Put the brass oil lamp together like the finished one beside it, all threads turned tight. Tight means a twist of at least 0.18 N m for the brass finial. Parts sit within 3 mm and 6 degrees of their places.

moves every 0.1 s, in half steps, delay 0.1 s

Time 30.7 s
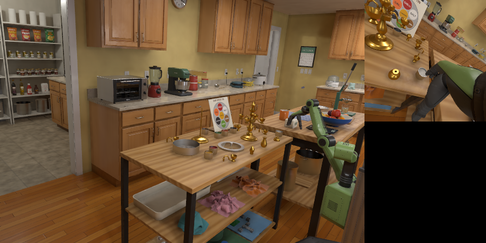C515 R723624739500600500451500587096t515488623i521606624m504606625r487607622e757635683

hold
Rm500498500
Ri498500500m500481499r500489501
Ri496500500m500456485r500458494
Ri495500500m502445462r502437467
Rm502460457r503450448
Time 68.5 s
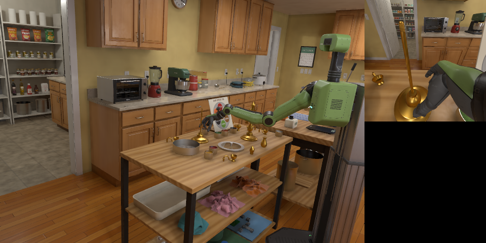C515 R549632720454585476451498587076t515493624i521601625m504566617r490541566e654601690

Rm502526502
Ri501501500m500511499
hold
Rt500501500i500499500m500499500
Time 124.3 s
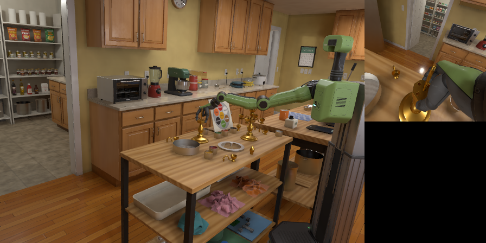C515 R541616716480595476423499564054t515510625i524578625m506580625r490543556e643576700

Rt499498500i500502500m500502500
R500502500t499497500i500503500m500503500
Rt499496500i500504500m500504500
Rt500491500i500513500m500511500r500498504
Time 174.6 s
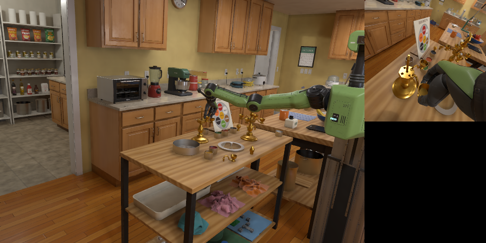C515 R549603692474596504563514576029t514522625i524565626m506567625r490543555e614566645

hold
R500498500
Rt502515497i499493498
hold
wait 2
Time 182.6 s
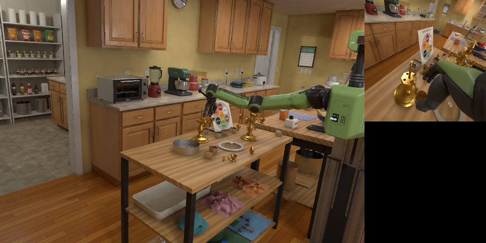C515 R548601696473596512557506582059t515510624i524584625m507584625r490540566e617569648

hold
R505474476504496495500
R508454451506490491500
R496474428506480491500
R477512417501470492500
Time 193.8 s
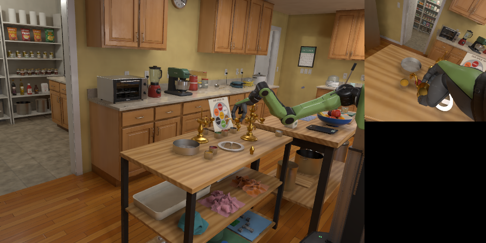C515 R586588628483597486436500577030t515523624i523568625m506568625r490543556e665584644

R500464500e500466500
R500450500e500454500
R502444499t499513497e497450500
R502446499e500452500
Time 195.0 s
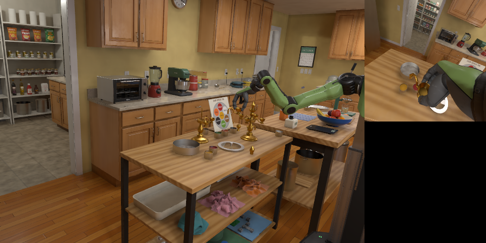C515 R586572628483597486436500577030t514523624i523568625m506568625r490543556e665567644

B502500500
B505500499
B509500499
B514500499
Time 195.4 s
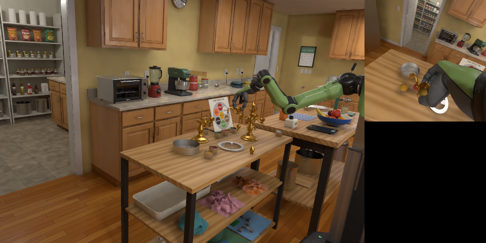C515 R586572627483597486436500577030t514523624i523568625m506568625r490543556e664567644

B518500498
B522500497
Rt502513497 B526500497
B530500497
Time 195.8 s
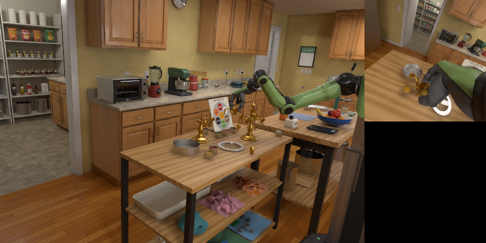C515 R579572623483597486437500577030t514523624i523568625m506568625r490543556e659567640

B534500496
B537500496
B541500496
B545500496
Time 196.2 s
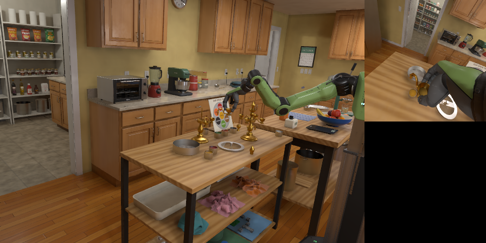C515 R568572615483597486437500578030t515523624i523568625m506568625r490543556e649567632

B549500495
B552500495
B555499495
B558499495
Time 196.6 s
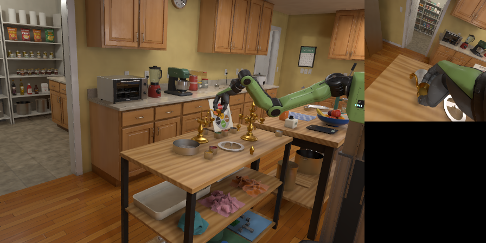C515 R553572605482597486438500579030t515523624i523568625m506568625r490543556e634567621

B560499496
B563500497
B566500496
B568500494
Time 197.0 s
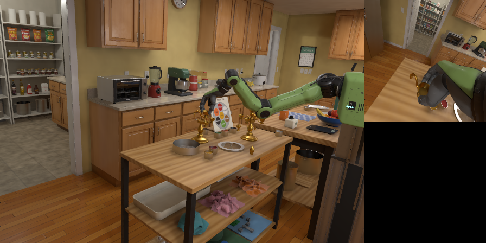C515 R533572593482597486439500580030t515523624i523568625m506568625r490543556e615567608

B570499493
B573499493
B574499495
Rt500513497i499494499m501493498 B576500496
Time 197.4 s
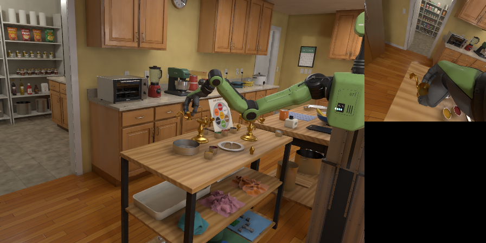C515 R510572579482597487441500581030t515523624i523568625m506568625r490543556e592567593

B577500495
B578499494
B579499492
B580499494
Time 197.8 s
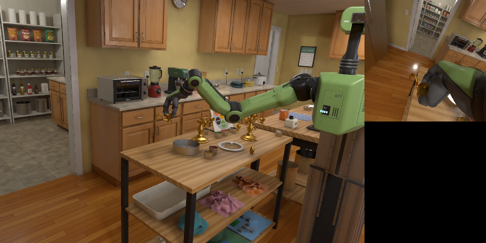C515 R485572564482597487443500582031t515523624i523568625m507568625r490543556e567567576

B581500495
B581500494
B581499493
B580499492
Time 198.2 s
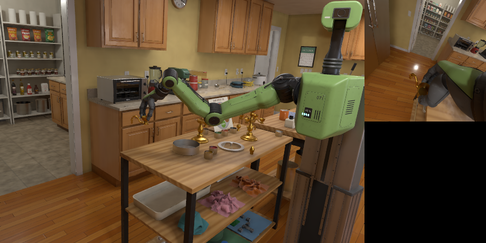C515 R458572548482597487444500583031t515523624i523568625m507568625r490543556e541567559

B579499494
B579500496
B579500495
B578500494
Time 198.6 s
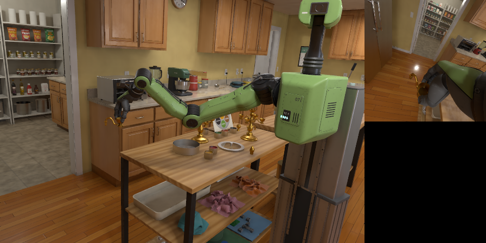C515 R431572534481597488445500584031t515523624i523568625m507568625r490543556e514567544

B576499492
B574499493
B573499494
B571500496
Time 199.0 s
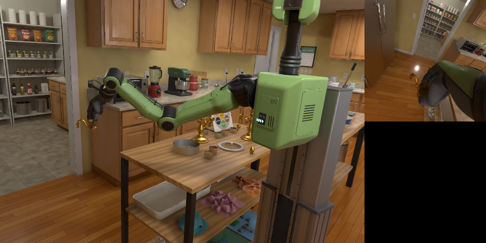C515 R405572521481597488447500585031t515523624i523568625m507568625r490543556e489567529

B568500495
B566500495
B565500494
B562500495
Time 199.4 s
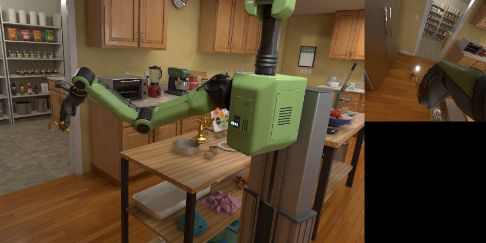C515 R382572509481597488448500586031t515523624i523568625m507568625r490543556e465567515

B559500494
B556500494
B553500495
B549500496
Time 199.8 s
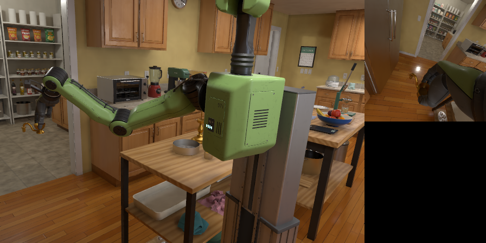C515 R362572499481597489449500586031t515523624i523568625m507568625r490543556e444567504

B546500496
B542500496
B538500496
B535500497
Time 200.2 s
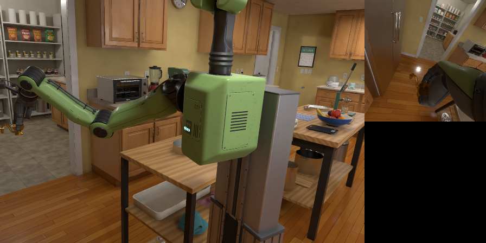C515 R346572492481597489450500587031t515523624i523568625m507568625r490543556e428567496

B532500497
Rt502513498 B527500498
B523500498
B519500499
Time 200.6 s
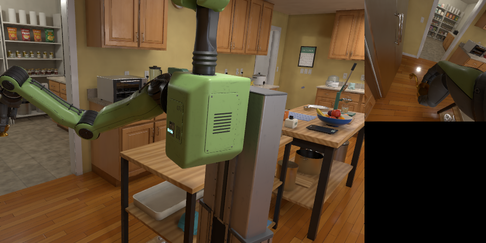C515 R336572487481598489451500587031t515523624i523568625m507568625r490543556e417567490

B515500499
B511500499
B507500499
hold
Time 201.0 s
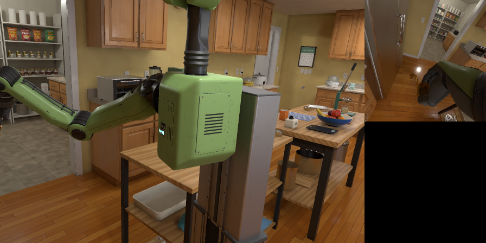C515 R331572485481597489451500587031t516523625i523569625m507568625r490543556e411567487

hold
hold
hold
hold
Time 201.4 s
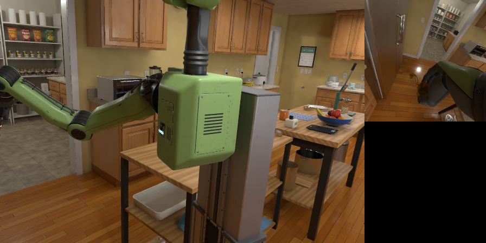C515 R331572485480597489451500587031t516523625i523569625m507568625r490543556e411567487

Rt500513497m499493498
B500500496
B500500484
B500500468
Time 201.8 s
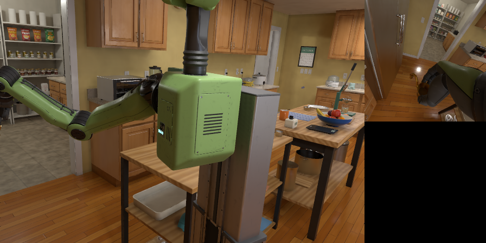C515 R331572486480597489452500588031t516523625i523569625m506568625r490543556e411567487

R502498503 B500500452
R502498506 B500500440
B500500431
R501498502 B500500426
